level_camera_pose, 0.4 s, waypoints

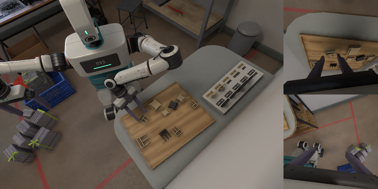R -589 602 289, 0 100 0, -97 0 -23, 128. L -92 782 313, 46 80 -38, 63 0 77, 53. Base. Camera 833, -9 87 49, 99 11 0
R353650322500600500403500477128 L477695328546580462563500577053 B500500500

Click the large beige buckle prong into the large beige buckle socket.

L477701328546580462564500577053
